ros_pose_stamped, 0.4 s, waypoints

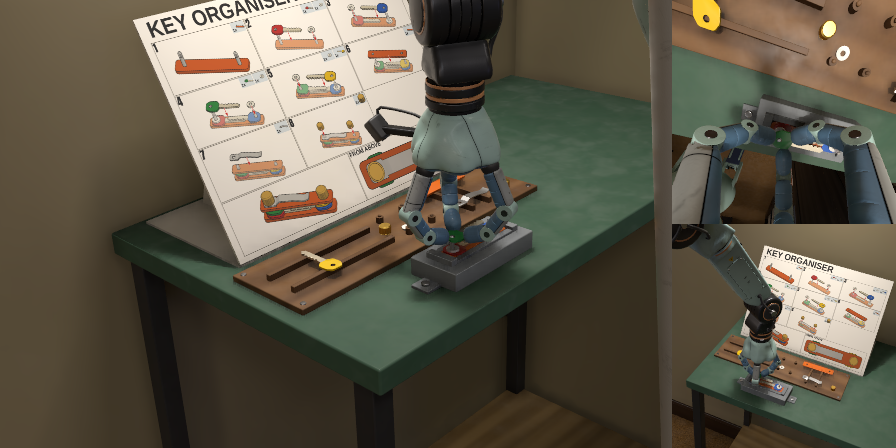R 412 -227 41, 1 -1 -100, -23 -97 0, 20, tips 0 -19 132, 15 8 132, -15 8 133. Base. Camera -171 484 495, 67 -61 -43, -70 -71 -6
pose: {position: {x: 0.4123, y: -0.2269, z: 0.0410}, orientation: {x: 0.993, y: -0.117, z: 0.004, w: 0.003}}
gripper: {position: 0.0195}
thumb: {thumb_x: 0.0000, thumb_y: -0.0187, thumb_z: 0.1323}
index: {index_x: 0.0151, index_y: 0.0082, index_z: 0.1325}
middle: {middle_x: -0.0153, middle_y: 0.0083, middle_z: 0.1325}
base: {forward: 0.0000, left: 0.0000, turn_left: 0.000}

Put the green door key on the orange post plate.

pose: {position: {x: 0.4127, y: -0.2262, z: 0.0326}, orientation: {x: 0.993, y: -0.117, z: 0.005, w: 0.003}}
gripper: {position: 0.0045}
thumb: {thumb_x: 0.0000, thumb_y: -0.0169, thumb_z: 0.1311}
index: {index_x: 0.0112, index_y: 0.0066, index_z: 0.1304}
middle: {middle_x: -0.0115, middle_y: 0.0067, middle_z: 0.1301}
